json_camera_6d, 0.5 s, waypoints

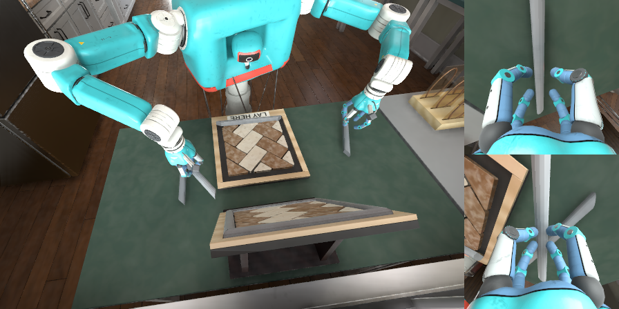R -133 38 667, 16 51 84, -99 3 17, 23, tips 0 -17 122, 19 0 123, 0 20 123, -19 0 123. L 442 -125 775, -8 56 83, -87 37 -33, 42, tips 0 28 123, 28 0 123, 0 -28 123, -28 0 123. Base. Camera 629, -5 -59 -81
{"right": {"position": [-0.133, 0.038, 0.667], "rotation": [-0.065, 0.859, -0.508, -0.985, 0.026, 0.169], "gripper": 0.023, "thumb": [0.000, -0.017, 0.122], "index": [0.019, 0.000, 0.123], "middle": [0.000, 0.020, 0.123], "ring": [-0.019, 0.000, 0.123]}, "left": {"position": [0.442, -0.125, 0.775], "rotation": [0.489, 0.746, -0.453, -0.868, 0.368, -0.333], "gripper": 0.042, "thumb": [0.000, 0.028, 0.123], "index": [0.028, 0.000, 0.123], "middle": [0.000, -0.028, 0.123], "ring": [-0.028, 0.000, 0.123]}, "base": [0.000, 0.000, 0.000]}

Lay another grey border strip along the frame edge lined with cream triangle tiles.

{"right": {"position": [-0.047, -0.035, 0.730], "rotation": [-0.573, 0.729, -0.374, -0.797, -0.389, 0.463], "gripper": 0.009, "thumb": [0.000, -0.008, 0.117], "index": [0.004, 0.000, 0.115], "middle": [0.000, 0.004, 0.115], "ring": [-0.003, 0.000, 0.115]}, "left": {"position": [0.442, -0.125, 0.775], "rotation": [0.481, 0.748, -0.457, -0.873, 0.362, -0.327], "gripper": 0.042, "thumb": [0.000, 0.028, 0.123], "index": [0.028, 0.000, 0.123], "middle": [0.000, -0.028, 0.123], "ring": [-0.028, 0.000, 0.123]}, "base": [0.000, 0.000, 0.000]}
